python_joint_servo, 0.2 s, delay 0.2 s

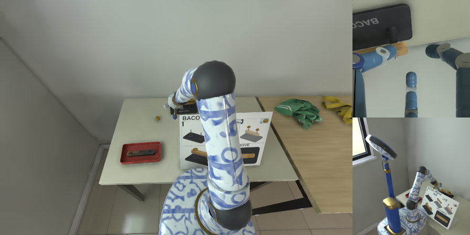R joints -18 33 -3 111 -25 -3 -16, 628 163 962, 60 18 -78, 37 81 47, 47, tips 0 -32 146, 28 16 146, -27 16 146. Torso joints 578. Base. Head -1 52. Camera 15 150 1595, 62 -1 -79, -1 -100 0
arm.servo_j([-0.317, 0.581, -0.048, 1.937, -0.444, -0.060, -0.280])
arm.gripper.move(0.047)
arm.move_thumb(0.000, -0.032, 0.146)
arm.move_index(0.028, 0.016, 0.146)
arm.move_middle(-0.027, 0.016, 0.146)
torso.move(0.578)
base.move(0.000, 0.000, 0.000)
head.move(-0.014, 0.904)

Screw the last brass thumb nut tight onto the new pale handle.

arm.servo_j([-0.120, 0.782, 0.411, 1.581, -0.508, 0.582, -0.795])
arm.move_middle(-0.027, 0.015, 0.146)
torso.move(0.579)
head.move(-0.016, 0.903)
